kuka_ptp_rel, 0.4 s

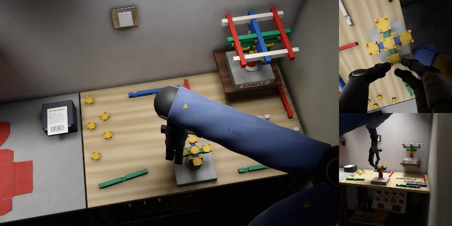R joints 124 35 -117 122 -71 22 -12, 628 -152 173, -4 -2 -100, -99 -11 4, 15, tips 0 -23 176, 15 22 178, -15 8 176. Torso joints 573. Base. Camera 169 -286 1343, 44 15 -88, 30 -95 -1

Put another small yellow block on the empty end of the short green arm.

GRIP(25.1)
SET_thumb({thumb_x 0.0, thumb_y -7.7, thumb_z 0.7})
SET_index({index_x 0.0, index_y 8.4, index_z 0.8})
SET_middle({middle_x 0.0, middle_y 8.7, middle_z 0.5})
